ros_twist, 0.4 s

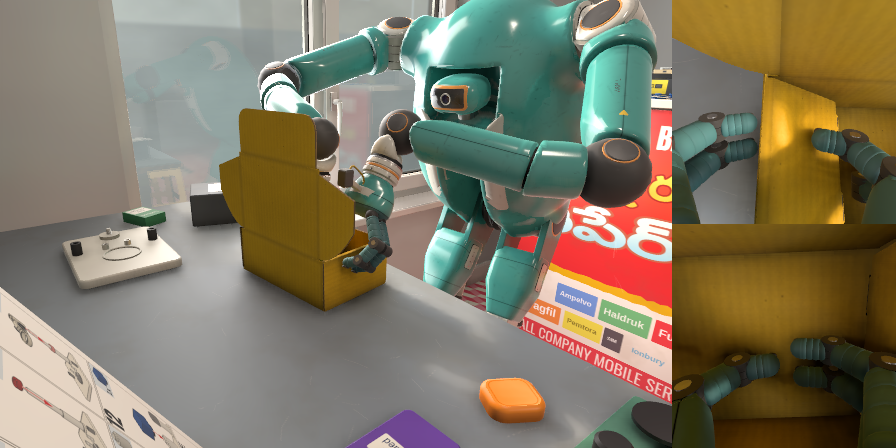R 513 -60 0, 17 0 -99, 3 -100 1, 9, tips 0 -12 127, 12 13 130, -12 14 126. L 547 68 60, 60 -1 -80, 1 -100 1, 42, tips 0 31 130, 12 -28 130, -12 -29 130. Base. Camera 982 539 344, -64 -70 -32, -74 68 0

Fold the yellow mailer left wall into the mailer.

right_twist: {linear: {x: 0.000, y: 0.000, z: 0.000}, angular: {x: 0.00, y: 0.00, z: 0.00}}
right_gripper: {position: 0.011}
right_thumb: {thumb_x: 0.000, thumb_y: 0.000, thumb_z: 0.000}
right_index: {index_x: 0.000, index_y: 0.000, index_z: 0.000}
right_middle: {middle_x: 0.000, middle_y: 0.000, middle_z: 0.000}
left_twist: {linear: {x: -0.002, y: 0.001, z: -0.039}, angular: {x: 0.08, y: 0.01, z: 0.06}}
left_gripper: {position: 0.034}
left_thumb: {thumb_x: 0.000, thumb_y: -0.003, thumb_z: -0.003}
left_index: {index_x: 0.000, index_y: 0.013, index_z: 0.000}
left_middle: {middle_x: 0.000, middle_y: 0.013, middle_z: 0.000}
cmd_vel: {linear: {x: 0.000, y: 0.000}, angular: {z: 0.000}}
